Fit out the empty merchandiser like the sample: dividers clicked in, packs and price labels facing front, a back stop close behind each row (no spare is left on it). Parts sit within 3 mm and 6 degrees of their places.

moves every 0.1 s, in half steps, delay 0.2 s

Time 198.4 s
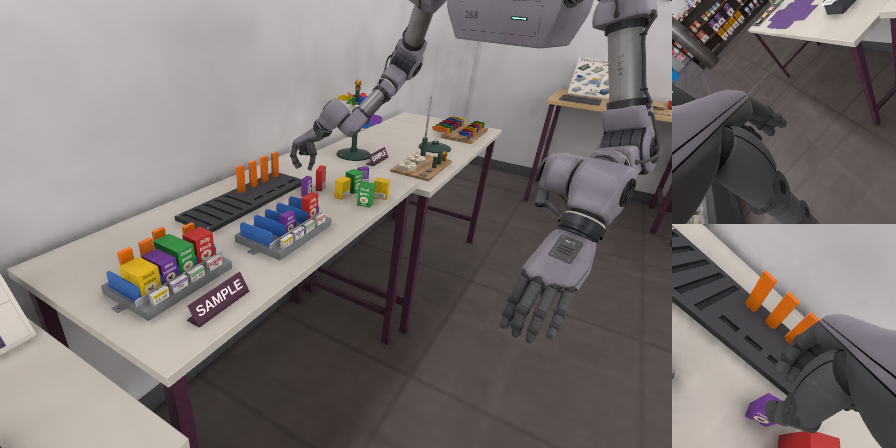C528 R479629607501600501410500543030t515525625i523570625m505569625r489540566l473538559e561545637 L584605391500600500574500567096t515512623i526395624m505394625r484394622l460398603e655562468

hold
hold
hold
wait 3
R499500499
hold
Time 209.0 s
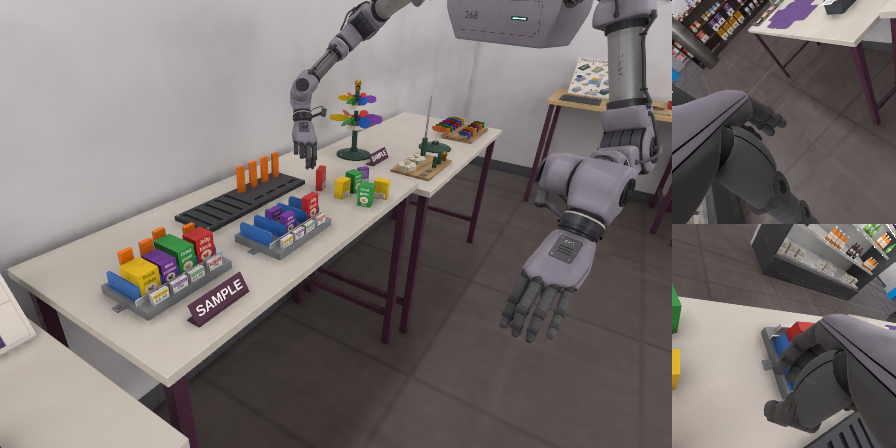C528 R483624602498600499532500405030t515524625i522569625m505570625r489540566l473538559e524517646 L584605391500600500574500567096t515512623i526395624m505394625r484394622l460398603e655562468

R527520589503410497500
R525526578501420499500
R520532563503436500500
R514532545504456499500
R506518522504480499500
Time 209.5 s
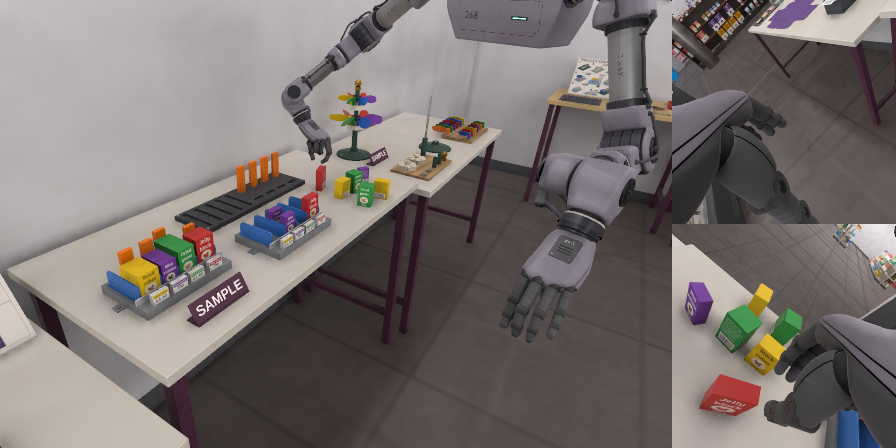C528 R490627621499600499587500451030t515524625i522569625m505570625r489540566l473538559e526527642 L584605391500600500574500567096t515512623i526395624m505394625r484394622l460398603e654562468

hold
hold
hold
hold
hold
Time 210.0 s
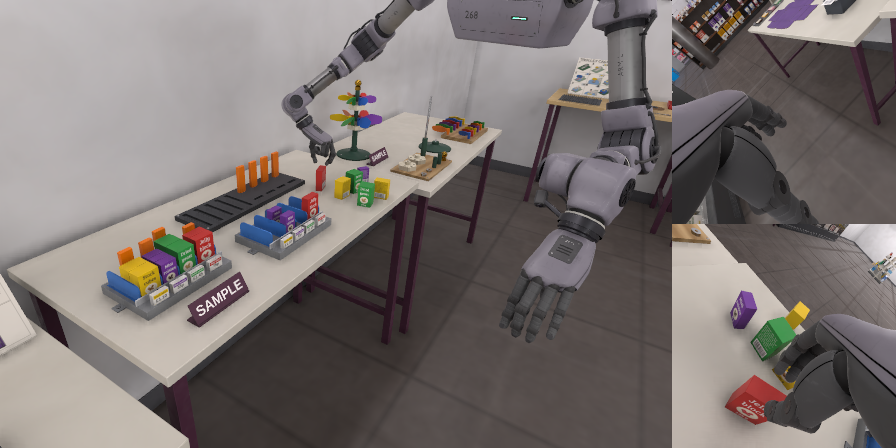C528 R493632629500600500597500476030t515524625i522569625m505570625r489540566l473538559e529533639 L584605391500600500574500567096t515512623i526395624m505394625r484394622l460398603e654562468

R499502501
hold
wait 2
R500508500t500497500i500503501m500503500
R500518497500498500500
R500524497t500497500i500503500
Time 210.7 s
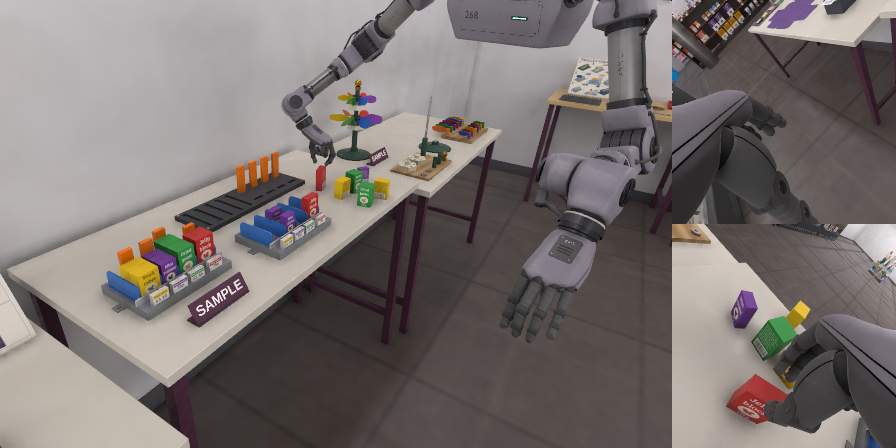C528 R492632629500600500597500476030t515524625i522569625m505570625r489540566l473538559e529533638 L584605391500600500574500567096t515512623i526395624m505394625r484394622l460398603e654562468

R500526500
R500526500
R500524500
R500516500
hold
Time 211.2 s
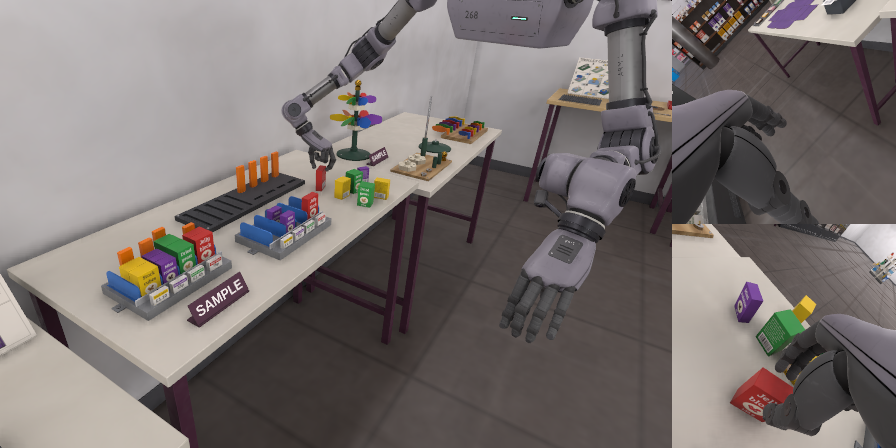C528 R492638629500600500597500477037t515521625i523573625m505572625r489540566l473538559e529540633 L584605391500600500574500567096t515512623i526395624m505394625r484394622l460398603e654562468

hold
hold
Rt500505500i500497500m500496500
Rt500507500i500495500m500495500
Rm500495500
Rt500506500i500495500m500495500
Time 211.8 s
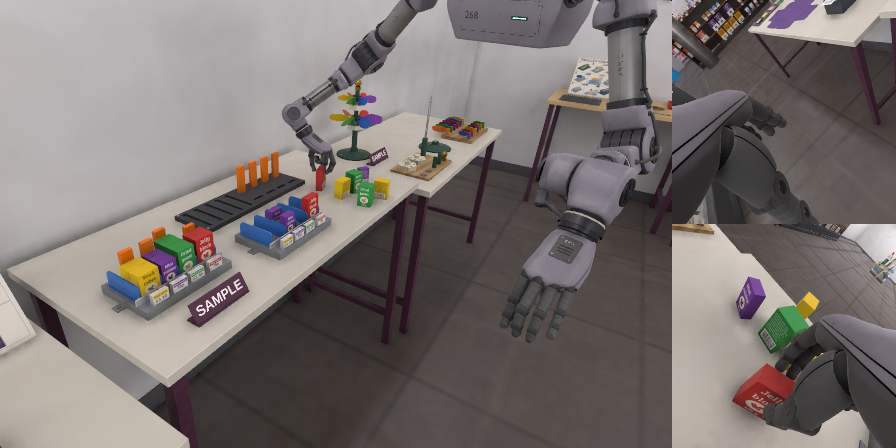C528 R492640629500600500597500477035t515522625i523572625m505572625r489540566l473538559e529541630 L584605391500600500574500567096t515512623i526395624m505394625r484394622l460398603e654562468

Rt500505500i500495500m500495500
Rt500505500i500495500m500494500
Rt500502499i500499500m500499499
Rt501506498i500499499m500497498
Rt501511497i500497499m500496498r500500497l500500498
